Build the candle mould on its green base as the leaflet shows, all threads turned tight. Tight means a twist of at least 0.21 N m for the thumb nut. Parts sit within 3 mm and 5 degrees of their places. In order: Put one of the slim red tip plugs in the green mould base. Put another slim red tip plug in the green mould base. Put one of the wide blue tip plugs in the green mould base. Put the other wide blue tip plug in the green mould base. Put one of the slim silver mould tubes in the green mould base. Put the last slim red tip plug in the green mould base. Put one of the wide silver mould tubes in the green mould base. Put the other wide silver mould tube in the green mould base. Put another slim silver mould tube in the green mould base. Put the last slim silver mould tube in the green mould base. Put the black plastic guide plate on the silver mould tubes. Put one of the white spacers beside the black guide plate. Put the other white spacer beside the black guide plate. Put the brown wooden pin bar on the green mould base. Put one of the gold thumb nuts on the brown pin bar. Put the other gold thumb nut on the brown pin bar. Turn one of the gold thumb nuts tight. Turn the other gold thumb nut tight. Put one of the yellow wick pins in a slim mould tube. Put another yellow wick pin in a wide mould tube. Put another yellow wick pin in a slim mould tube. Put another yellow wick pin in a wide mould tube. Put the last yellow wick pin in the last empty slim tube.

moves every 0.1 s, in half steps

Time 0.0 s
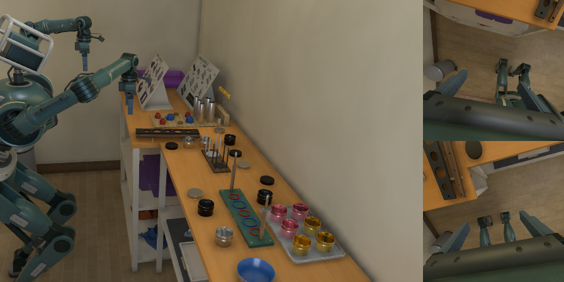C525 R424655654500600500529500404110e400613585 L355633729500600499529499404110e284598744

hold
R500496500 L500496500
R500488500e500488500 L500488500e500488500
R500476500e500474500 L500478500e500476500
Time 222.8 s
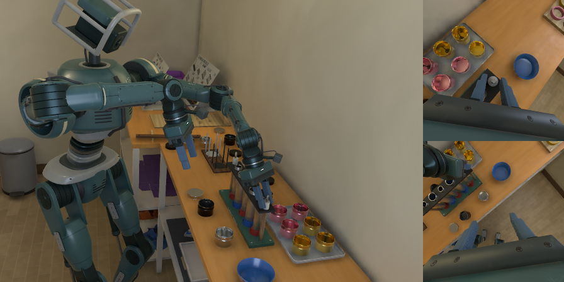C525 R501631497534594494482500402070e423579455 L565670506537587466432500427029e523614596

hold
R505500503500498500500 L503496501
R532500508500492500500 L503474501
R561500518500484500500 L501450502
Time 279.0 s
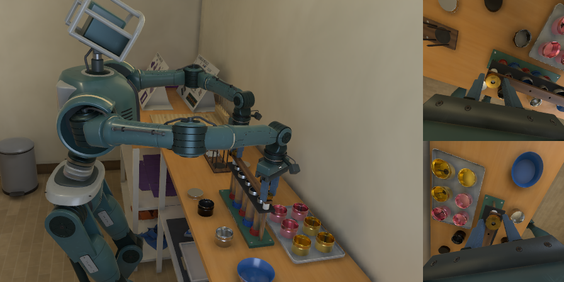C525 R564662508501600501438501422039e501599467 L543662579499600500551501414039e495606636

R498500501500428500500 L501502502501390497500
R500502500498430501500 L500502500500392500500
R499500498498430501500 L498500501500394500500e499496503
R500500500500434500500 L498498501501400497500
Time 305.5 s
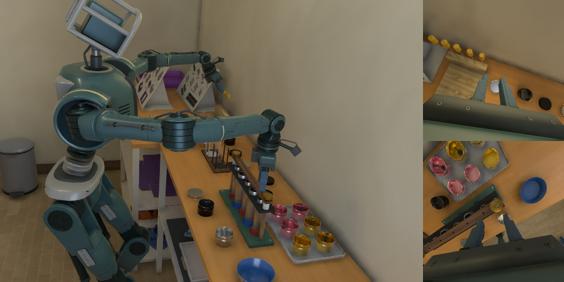C525 R558654512501600501492501400042e492598473 L531653748552582524541501409025e438610696

B495514492
B498508496
B498507496
B495512493
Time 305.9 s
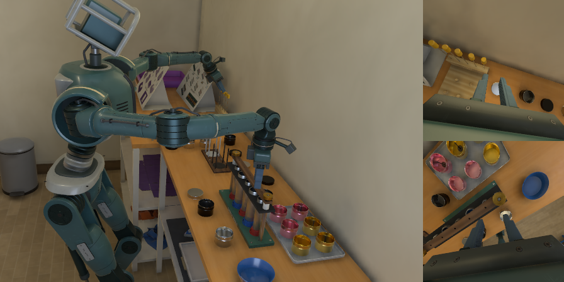C525 R555654514501600501490501400042e489598477 L533653751553582523539500408025e439610701

B493517490
B494516491
B497510495
B498506497
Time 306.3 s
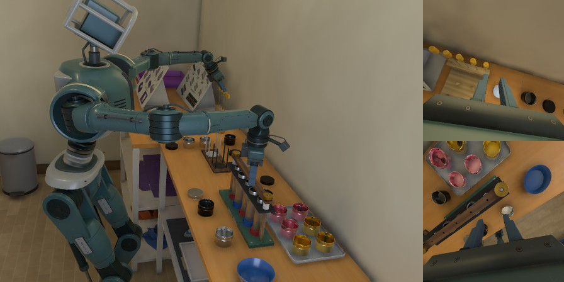C525 R551654518501600501488501401042e484598481 L534653754553582521537500407025e440610706

B496509494
B494515491
B493517490
B495513493
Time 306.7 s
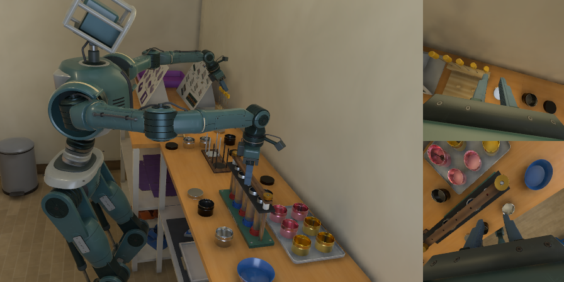C525 R547654520501600501486501401042e480598485 L537653757554582520535500406025e440610711

B497507497
B497507496
B494512492
B493517490
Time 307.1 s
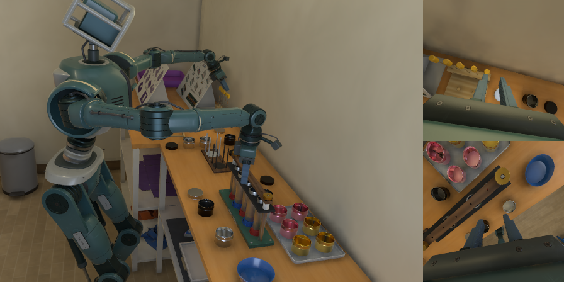C525 R545654521501600501484501401042e477598488 L538652758554582520533501406025e441610714

B494515492
B496509496
B497506496
B495510493
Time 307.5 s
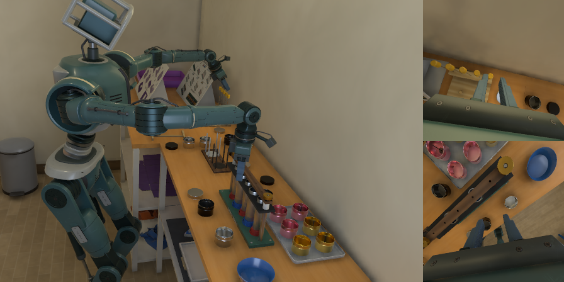C525 R542654524501600501482501402042e473598492 L539653761554582518532500405025e442610719

B492516490
B492517491
B495511495
hold
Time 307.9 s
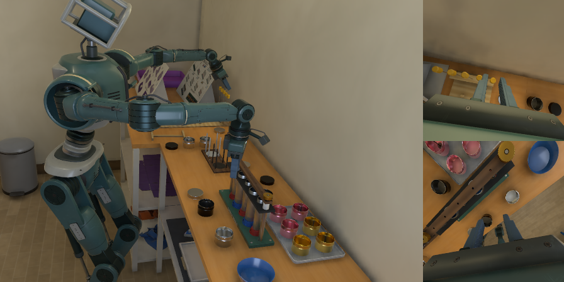C525 R537654527501600501480501402042e468598496 L541653764555582517529500404025e442610724

hold
hold
hold
hold
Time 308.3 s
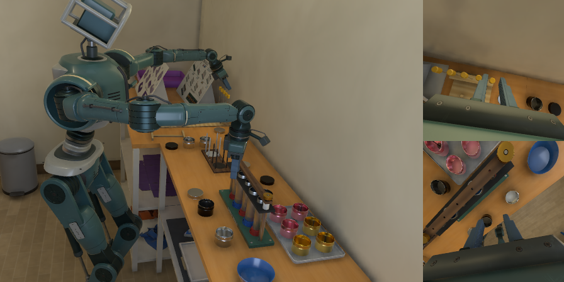C525 R538654527501600501480501402042e468598496 L541653764555582517529500404025e442610724

hold
L502502499
L506516500
L513530500
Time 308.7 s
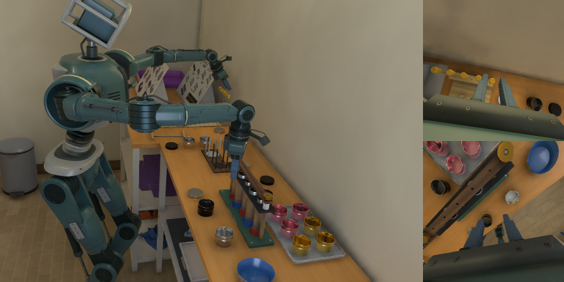C525 R537654527501600501480501402042e468598496 L542654764555582517529500404025e443611724

L510524499
hold
hold
hold
